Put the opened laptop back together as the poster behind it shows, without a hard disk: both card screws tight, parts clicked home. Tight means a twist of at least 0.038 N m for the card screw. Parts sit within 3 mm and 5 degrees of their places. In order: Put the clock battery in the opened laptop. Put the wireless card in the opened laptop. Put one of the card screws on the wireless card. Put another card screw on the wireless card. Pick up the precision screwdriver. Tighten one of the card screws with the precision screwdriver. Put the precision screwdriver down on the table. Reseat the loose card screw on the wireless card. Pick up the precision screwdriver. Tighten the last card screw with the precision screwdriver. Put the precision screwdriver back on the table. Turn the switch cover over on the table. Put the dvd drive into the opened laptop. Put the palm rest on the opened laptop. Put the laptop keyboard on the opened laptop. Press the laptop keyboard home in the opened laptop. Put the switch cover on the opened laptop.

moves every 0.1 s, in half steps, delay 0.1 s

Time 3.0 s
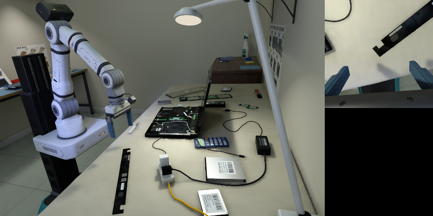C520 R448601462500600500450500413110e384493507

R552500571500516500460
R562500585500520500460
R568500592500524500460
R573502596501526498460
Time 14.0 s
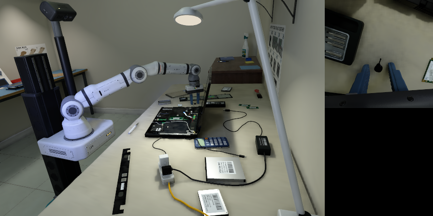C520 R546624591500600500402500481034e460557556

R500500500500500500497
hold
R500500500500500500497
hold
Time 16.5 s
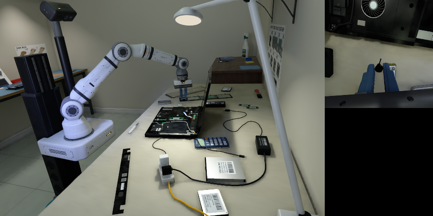C520 R524610578501600500400501500015e443523547

R416496445499524502500
R414500444499524502500
R418502446499522502500
R427506451500518500500
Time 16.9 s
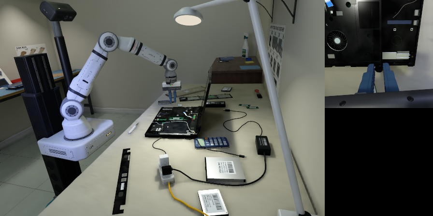C520 R504610564500600500402500520015e427506538

R445504464500512500500
R465502478499508502500
R485502490
hold
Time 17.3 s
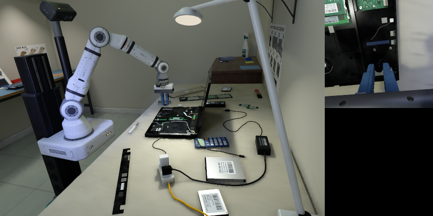C520 R495610559500600500403500526015e421502535

hold
hold
R500506500
R500512500
R503522499
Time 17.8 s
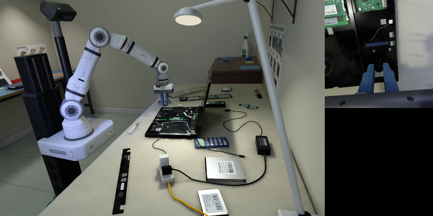C520 R495611559500600500403500526015e421502535

R503530499
R502534501
R500532500
R500524500
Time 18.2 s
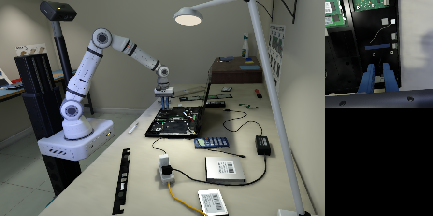C520 R496618559500600500403500526015e425505536

R500518500
R502510501
R500506500
hold
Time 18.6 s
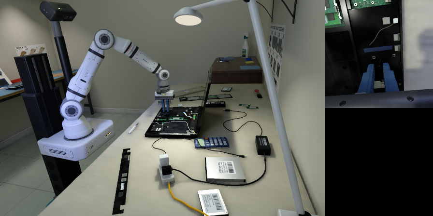C520 R496621559500600500403500526015e426505537

hold
R498506499500500500509
hold
hold
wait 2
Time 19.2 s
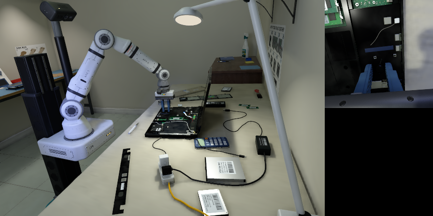C520 R496620559500600500403500526023e426505537

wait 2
R496504500
R496500500
R496492500
R497488501500500500493
R500488500
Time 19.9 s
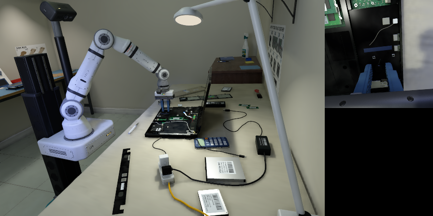C520 R496620559500600500403500526024e425505537

R500492500
hold
R500500500500500500493
hold
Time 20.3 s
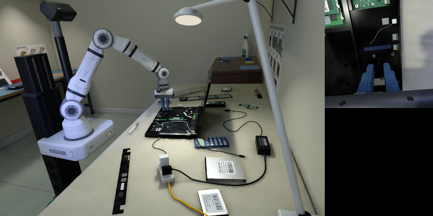C520 R496618559500600500403500526013e425504536

R500502500
R500506500
R500510500
R500510500
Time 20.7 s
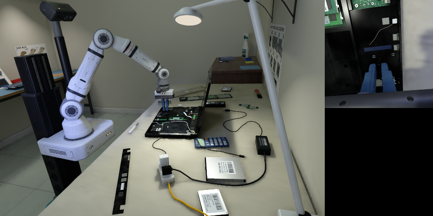C520 R496620559500600500403500526010e425505537

R500506500500500500503
R500506500500500500503
R500506500500500500503
R500506500499500502496
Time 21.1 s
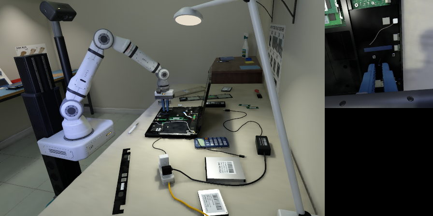C520 R496620559500600500403500526012e425505537

hold
hold
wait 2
R499500502
R501490503500496500539
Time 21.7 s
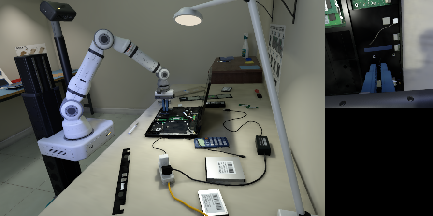C520 R496620559500600500403500526007e426505537

R503478508500484500500
R508468514500470500500
R512470519500454500500
R515476523500438500500
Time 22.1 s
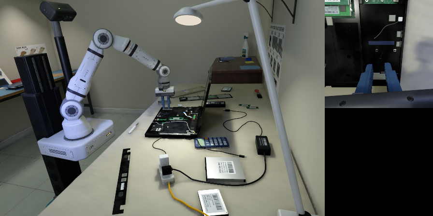C520 R497615561500600500401500510025e424504537

R517484523500430500500
R518488526500426500500
R518492526500426500500
R516492525500426500500
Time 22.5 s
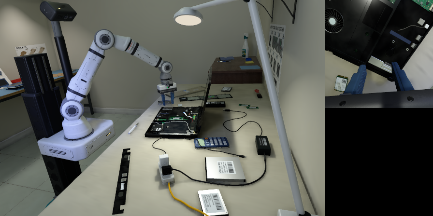C520 R501611566500600500409500459046e425506539

R517494523500426500500
R517494523500428500500
R517496523500430500500
R516498525502430501500
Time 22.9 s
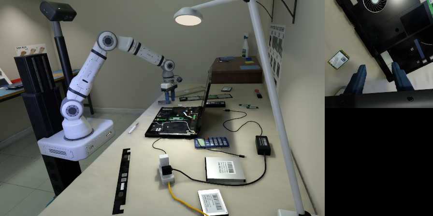C520 R505610571500600499443499418046e428508541

R516498525502430501500
R516498525500428500500
R517500523500428500500
R517500523501430498500
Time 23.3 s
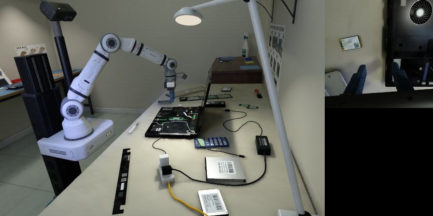C520 R508610577500600500492500400046e431511544

R517500523501428498500
R516500525500426500500
R518500526500426500500
R518502526500426500500
